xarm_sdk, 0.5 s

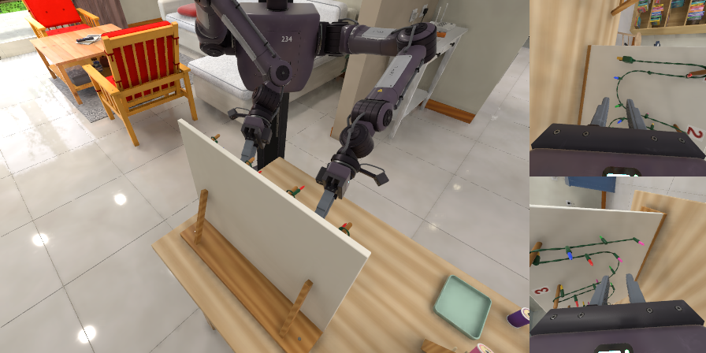R 568 -91 221, 81 -27 -51, -49 16 -86, 30. L 742 85 217, 72 -47 -50, 42 -28 86, 30. Base. Camera 1092 -41 702, -71 1 -71, 0 100 1
right.set_servo_cartesian([568.0, -91.3, 221.4, -120.9, -0.2, -108.3])
right.set_gripper_position(230)
left.set_servo_cartesian([742.0, 84.6, 217.3, 120.3, 0.0, 56.9])
left.set_gripper_position(233)
base.move(0.0, 0.0, 0.0)

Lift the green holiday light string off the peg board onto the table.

right.set_servo_cartesian([625.1, -109.7, 185.0, -120.9, -0.2, -107.9])
left.set_servo_cartesian([789.3, 56.9, 183.6, 120.3, 0.1, 57.5])
base.move(0.0, 0.1, 0.0)
